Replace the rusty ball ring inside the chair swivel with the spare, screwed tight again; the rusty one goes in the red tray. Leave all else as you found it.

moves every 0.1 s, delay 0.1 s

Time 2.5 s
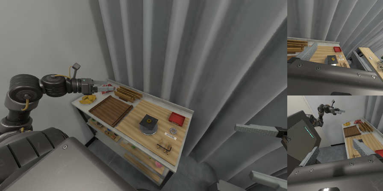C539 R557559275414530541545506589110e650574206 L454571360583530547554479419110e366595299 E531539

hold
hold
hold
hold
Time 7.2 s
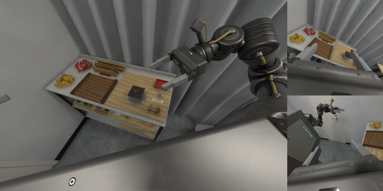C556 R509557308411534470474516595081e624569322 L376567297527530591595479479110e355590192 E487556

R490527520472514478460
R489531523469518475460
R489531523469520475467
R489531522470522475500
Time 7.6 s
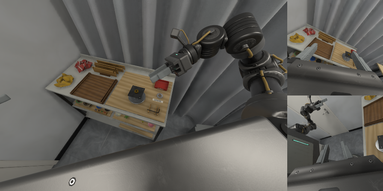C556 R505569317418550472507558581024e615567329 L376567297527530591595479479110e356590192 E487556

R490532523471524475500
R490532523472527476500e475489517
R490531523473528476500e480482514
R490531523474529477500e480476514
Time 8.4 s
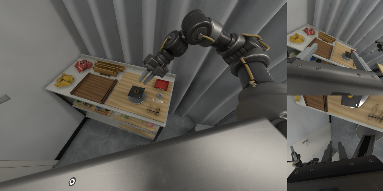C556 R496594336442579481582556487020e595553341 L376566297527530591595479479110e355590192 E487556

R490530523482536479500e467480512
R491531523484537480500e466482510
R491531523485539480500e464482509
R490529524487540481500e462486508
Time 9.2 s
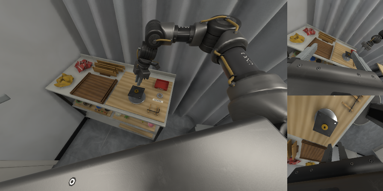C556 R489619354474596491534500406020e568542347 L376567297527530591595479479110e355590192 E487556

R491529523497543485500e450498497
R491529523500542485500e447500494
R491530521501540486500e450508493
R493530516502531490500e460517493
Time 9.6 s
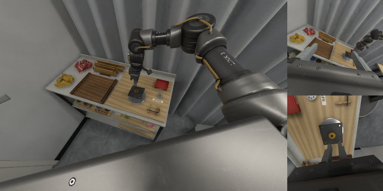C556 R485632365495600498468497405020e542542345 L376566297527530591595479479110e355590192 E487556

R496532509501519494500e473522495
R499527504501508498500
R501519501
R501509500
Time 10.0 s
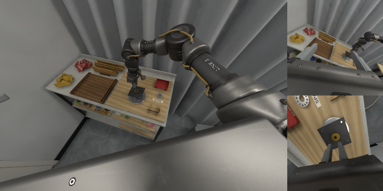C556 R484642368500600500451500413020e535548344 L376566297527530591595479479110e355590192 E487556

R501504499500500500500
hold
hold
hold
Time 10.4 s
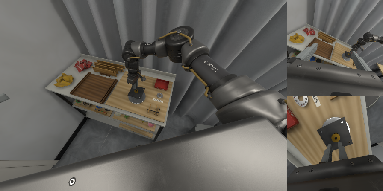C556 R484643368500600500451500413020e535550344 L376566297527530591595479479110e355590192 E487556

R501506498
R503512496
R504517494
R503518495
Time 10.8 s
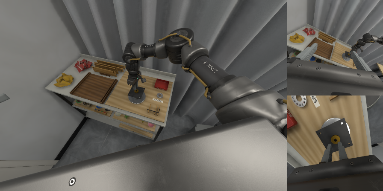C556 R485646367500600500451500413020e535552344 L376566297527530591595479479110e355590192 E487556

R502516496
R501512499
R500507500
hold
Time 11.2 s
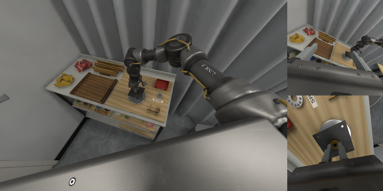C556 R485653365500600500451500413020e536557343 L376566297527530591595479479110e355590192 E487556

hold
R501499500500500500480
hold
hold
R500500500
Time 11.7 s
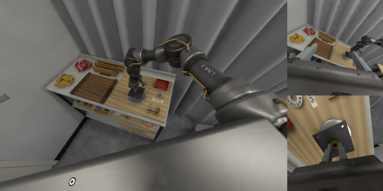C556 R485653365500600500451500413009e536556344 L376566297527530591595479479110e355590192 E487556

hold
hold
R500500500500497500500
R500500500500483500500
R500500500500467500500
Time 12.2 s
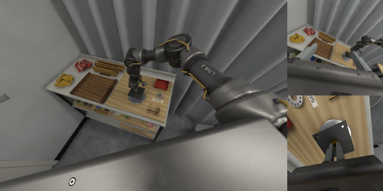C556 R485653365500600500459500409008e535556344 L376566297527530591595479479110e355590192 E487556

R500500500500453500500e494487499
R500500500500446500500
R500500500500442500500
R500500500500443500500
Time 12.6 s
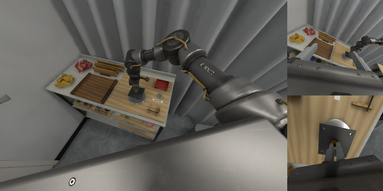C556 R485653365500600500530500405008e533552343 L376567297527530591595479479110e356591192 E487556

R500500500500442500500e496493499
R500500501500443500500e498498500
R500500501500442500500e499500500
R500500501501442501500e502500501
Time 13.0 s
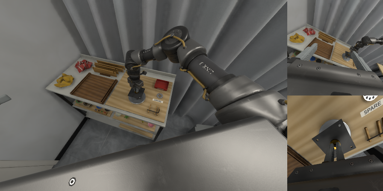C556 R485653365500600499590499456008e532550343 L376567297527530591595479479110e355591192 E487556

R499500501501442501500e501499500 Le500500500
R499500501500442500500e498499500
R499500501500442500500e499500500
R499500501500442500500e500500501
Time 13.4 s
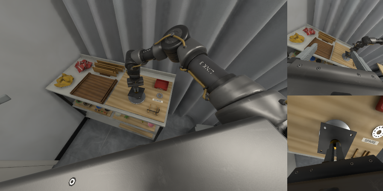C556 R485653365500600500596500527008e532549343 L376566297527530591595479479110e355590192 E487556

R499500501500442501500e501499501
R499500501500442501500e501501501
R499500501500442500500e500502500
R499500501500443500500e500502500 Le500500500
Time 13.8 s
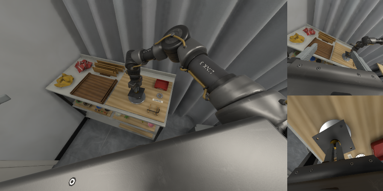C556 R485652365500600500537500593008e532549343 L376566297527530591595479479110e355590192 E487556

R499500500500442500500e500501500
R499500500500442501500e501499501
R499500500500442501500e500499501
R499500500500443500500e499500501
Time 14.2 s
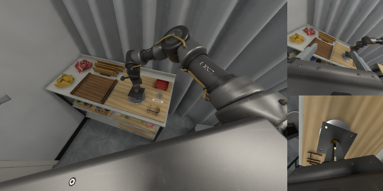C556 R485653365500600500458500591008e532549343 L376567297527530591595479479110e355591192 E487556

R499500500500447500500
R499500500500456500510
R499500500500473500508
hold
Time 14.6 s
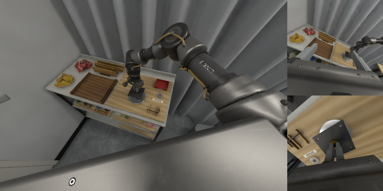C556 R485653365500600500414500550018e531547342 L376566297527530591595479479110e355590192 E487556

hold
hold
hold
hold
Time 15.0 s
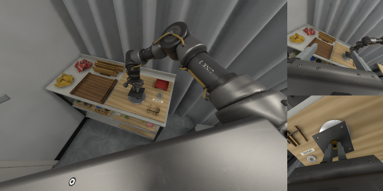C556 R485653365500600500413500549016e531547342 L376566297527530591595479479110e355590192 E487556

R500500500500517500500
R500500500500535500500
R501501500500548500500
R501501500500554500500
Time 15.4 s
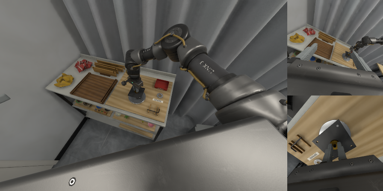C556 R485653365500600500439500579016e533550343 L376567297527530591595479479110e355590192 E487556

R501500500500557500500
R500500500500557500500
R500500500500557500500
R500500500500557500500
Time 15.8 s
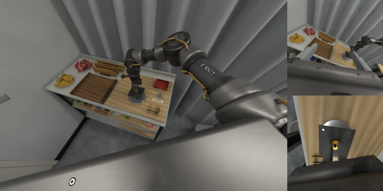C556 R485653365500600500506500600016e534554343 L376566297527530591595479479110e355590192 E487556

R500500500500557500500
R501500500500557500500e503508500
R501500500500557500500e501500500
R500500500500557500500
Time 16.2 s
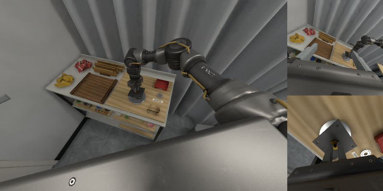C556 R485653365500600500583500556016e536560343 L376567297527530591595479479110e355590192 E487556

R499500499500557500500e500501500
R500500499500557500500e499499501
R500499500500557499500e499499499
R500500500500557500500e500501500
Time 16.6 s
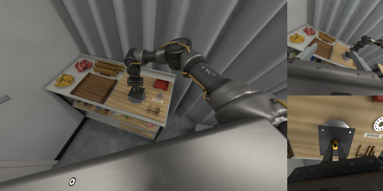C556 R485653365500600500599500489016e537560343 L376567297527530591595479479110e356590192 E487556

R500500500500558500500e499498500
R501500500500558500500
R500499500500558500500e500499500
R501500500500557500500e499500501
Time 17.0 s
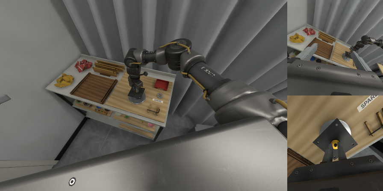C556 R485653365500600500552500414016e537560343 L376567297527530591595479479110e356590192 E487556

R500500500500557500500e500499500
R500501499500558500500e499500500
R500500500500557500500e499500500
R500499500500558500500e499500500
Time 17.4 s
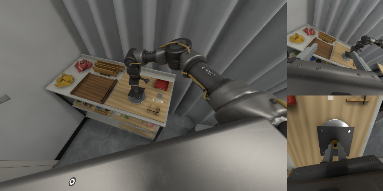C556 R485653365500600500474500404016e537560343 L376567297527530591595479479110e355590192 E487556

R500499500500558500500e498498500
R500500500500557500500
R500500500500551500500
R501501499500544500500
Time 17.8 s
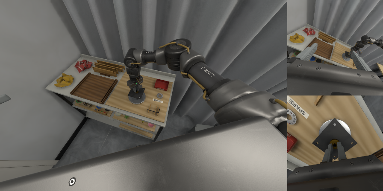C556 R485653365500600500413500451016e537562343 L376567297527530591595479479110e356590192 E487556

R501500500500527500500e501504500
hold
hold
R500500499500500500484
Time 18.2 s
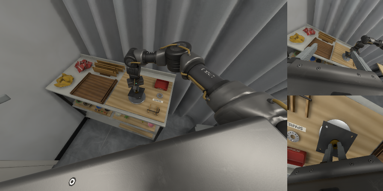C556 R485653365500600500404500473016e537563343 L376567297527530591595479479110e355590192 E487556

R500500500
hold
hold
hold
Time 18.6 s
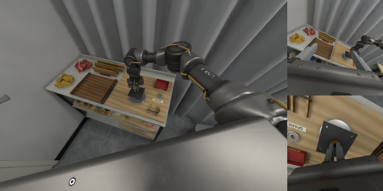C556 R485653365500600500404500473008e537563343 L376567297527530591595479479110e355590192 E487556

hold
R499500500500497501500
R499500500500483501500
R499500500500466500500
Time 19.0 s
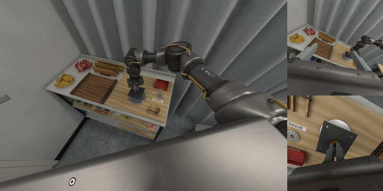C556 R485653365500600500405500469008e537563343 L376567297527530591595479479110e355590192 E487556

R499500500500453500500
R500500500500446500500e496485501
R500500500500444500500
R500500500500442500500
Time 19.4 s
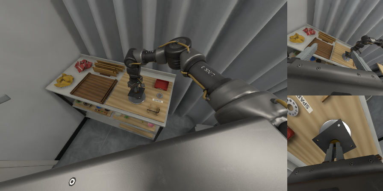C556 R485653365500600500453500412008e536557344 L376567297527530591595479479110e355590192 E487556

R500500500500443500500
R500500500500443500500e492485500
R500500500500443500500
R500500500500442500500
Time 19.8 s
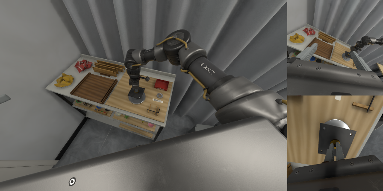C556 R485653365500600500522500403008e534553343 L376567297527530591595479479110e355590192 E487556

R500500500500442500500e495491499
R500500501500442500500e498498500
R500500501500443500500e499501501
R499500501500443500500e499501500
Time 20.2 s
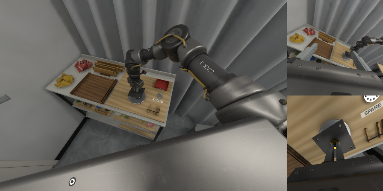C556 R485653365500600499591499459008e532549343 L376566297527530591595479479110e355590192 E487556

R499500501501444501500e500499500 Le500500500
R499500501500443501500e501500500
R499500501500443501500e501499500
R499500501500442500500e499501500
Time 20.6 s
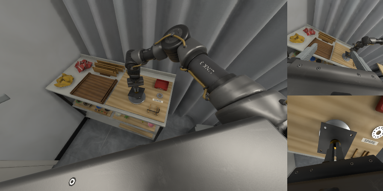C556 R485653365500600500593500537008e532549343 L376567297527530591595479479110e355590192 E487556

R499500501500442500500e499500500
R499500501500442501500e501500499
R499500501500442501500e501499501
R499500501500443501500e500499501
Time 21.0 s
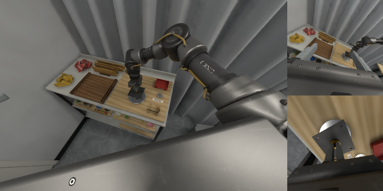C556 R485653365500600500536500593008e532549343 L376566297527530591595479479110e355590192 E487556

R499500500500443501500e501500501
R499500500500443500500e500501500
R499500500500443500500e501503500
R499500500500443500500
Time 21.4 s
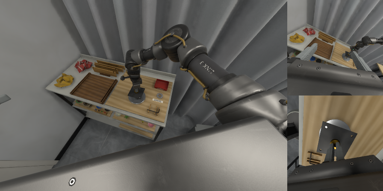C556 R485653365501600500457500590008e532549343 L376567297527530591595479479110e355590192 E487556

R499500500500448501500
R499500500500456501500
R499500500500473500500
hold
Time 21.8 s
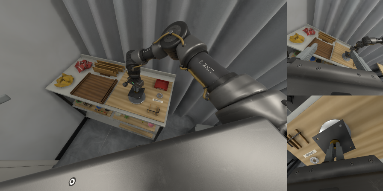C556 R485653365500600500414500550008e530546342 L376567297527530591595479479110e355590192 E487556

hold
hold
R499500500500501500510
R499500500500501500508
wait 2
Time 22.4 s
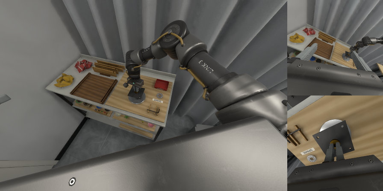C556 R485653365500600500413500549015e530546342 L376567297527530591595479479110e355590192 E487556

hold
hold
R501500500500509500500
R501500500500525500500
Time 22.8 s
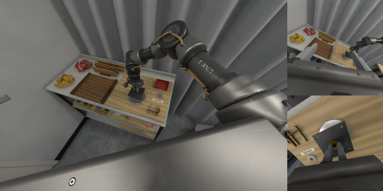C556 R485653365500600500413500550016e530546342 L376567297527530591595479479110e356590192 E487556

R500500500500541500500
R500500500500551500500
R500500499500556500500
R500499500500557500500
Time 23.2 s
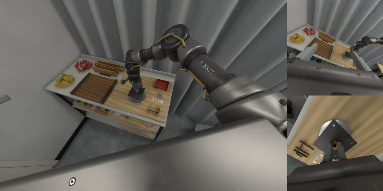C556 R485653365500600500456500590016e533551343 L376567297527530591595479479110e356590192 E487556

R501500500500557500500
R501500500500558500500
R500500500500558500500
R500500500500557500500
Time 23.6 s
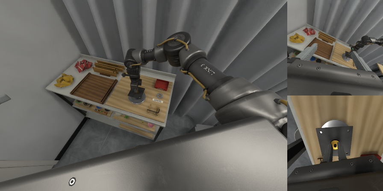C556 R485653365500600500536500593016e536557343 L376567297527530591595479479110e356590192 E487556

R500500500501557500500e504509500
R500500500500557500500e502505500
R500500500500557500500e500501500
R500500500500557500500e499498500
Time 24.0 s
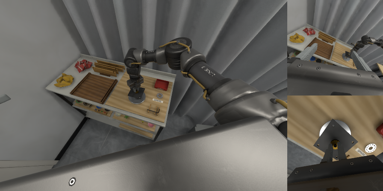C556 R485653365500600500592500539016e537559344 L376567297527530591595479479110e355590192 E487556

R500500499500558500500
R500500500500557500500e499500500
R501500500500557500500e498499501
R500499500500557500500e500498500
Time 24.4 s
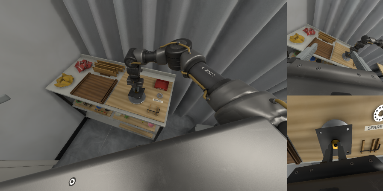C556 R485653365500600500591500460016e537559343 L376567297527530591595479479110e356590192 E487556

R500500499500557500500e500500500
R500500500500558500500e499500500
R500500500500558500500e499501500
R500500500500558500500e498499500
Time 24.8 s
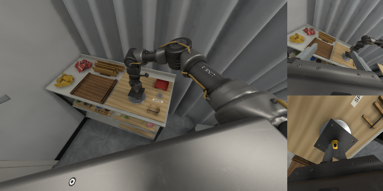C556 R485653365500600500543500410016e537559344 L376567297527530591595479479110e355590192 E487556

R500500500500558500500e498501500
R500500500500558500500e501500499
R500500499500558500500e499500500
R501500500500557500500e500499500
